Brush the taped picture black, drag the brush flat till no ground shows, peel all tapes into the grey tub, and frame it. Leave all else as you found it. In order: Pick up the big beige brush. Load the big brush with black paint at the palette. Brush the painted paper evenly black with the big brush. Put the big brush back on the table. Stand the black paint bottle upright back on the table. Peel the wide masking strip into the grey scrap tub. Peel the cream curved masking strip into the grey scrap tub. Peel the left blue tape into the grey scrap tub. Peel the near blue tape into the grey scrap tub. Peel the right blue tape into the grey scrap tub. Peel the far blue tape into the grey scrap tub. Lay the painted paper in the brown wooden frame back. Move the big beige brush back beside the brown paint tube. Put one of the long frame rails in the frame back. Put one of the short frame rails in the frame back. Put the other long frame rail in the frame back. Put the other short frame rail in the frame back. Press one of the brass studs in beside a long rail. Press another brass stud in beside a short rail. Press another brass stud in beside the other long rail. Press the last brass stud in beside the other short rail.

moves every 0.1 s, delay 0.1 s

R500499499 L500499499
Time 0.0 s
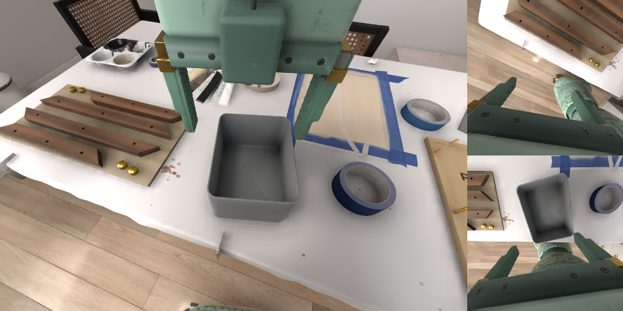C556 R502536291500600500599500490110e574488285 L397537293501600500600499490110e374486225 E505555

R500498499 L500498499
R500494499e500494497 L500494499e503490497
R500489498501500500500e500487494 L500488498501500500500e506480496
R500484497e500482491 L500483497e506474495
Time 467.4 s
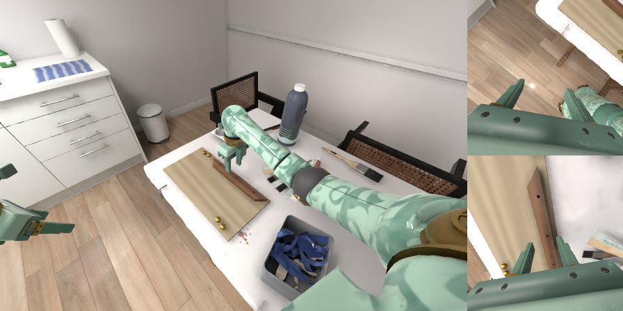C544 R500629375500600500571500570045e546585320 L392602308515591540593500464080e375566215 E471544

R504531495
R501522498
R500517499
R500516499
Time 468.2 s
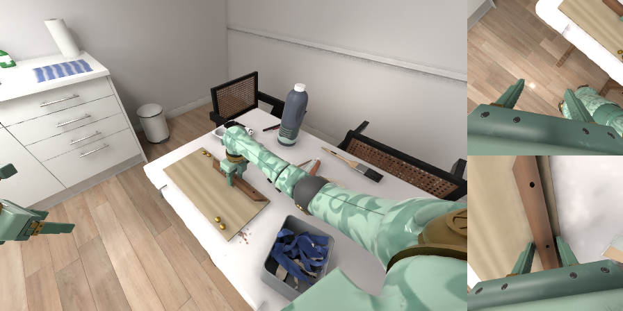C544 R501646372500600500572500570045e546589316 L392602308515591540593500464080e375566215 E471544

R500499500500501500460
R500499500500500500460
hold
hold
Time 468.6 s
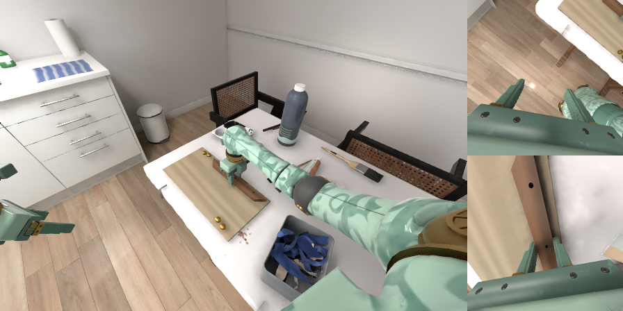C544 R501646373500600500572500569032e546589316 L392602308515591540593500464080e375566215 E471544

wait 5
R500499499
hold
hold
hold
R500482500
R500465500
R501459499
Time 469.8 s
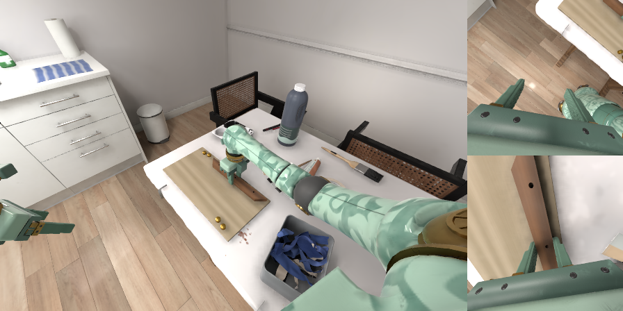C544 R501643372500600500572500569032e547589316 L392602308515591539593500464080e375566215 E471544

R505462497
R524476487
R544492475
R554499468
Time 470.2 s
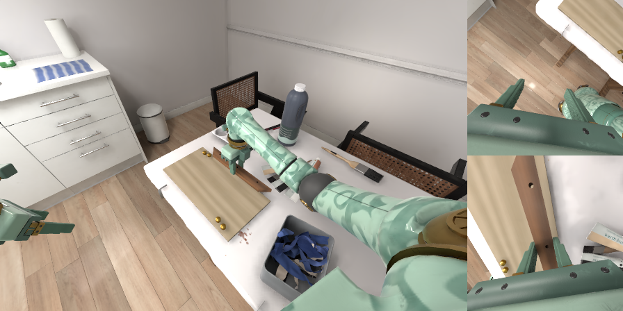C544 R506629370500600500572500569032e553589317 L393603308515591540593500464080e376566215 E471544

R555500467499500499500e558508476
R554501467e557503474
R554500466e557498471
R554500466500500499500e554494467
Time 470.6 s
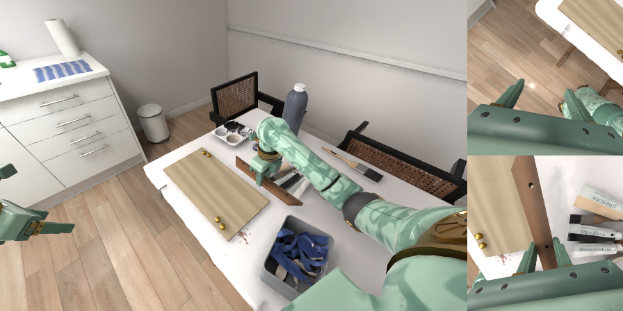C544 R532629354500600501572500569032e584593302 L392602308515591540593500464080e375566215 E471544

R554500466500501499500e551491463
R553500466e546490459
R553500465e539490453
R553500465500500498500e532492447
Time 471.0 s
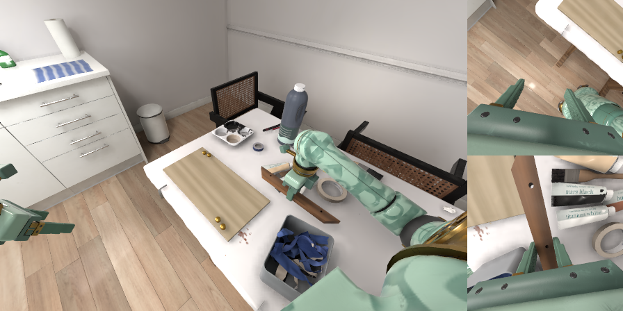C544 R552629341500600501573499568032e600590289 L392602308515591540593500464080e375566215 E471544

R553501465500501498500e522495444
R553501465e514498440
R553500465e506499439
R553500464500501498500e499498441
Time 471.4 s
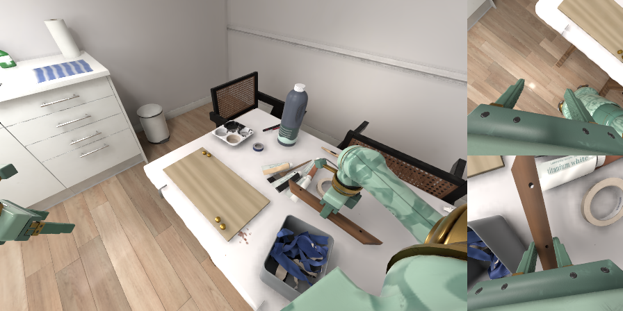C544 R578629324500600501574499568032e610589257 L392603308515591540593500464080e375566215 E471544

R553500463e492498444
R553501463
R552501463500500499500
R552500463e484498461
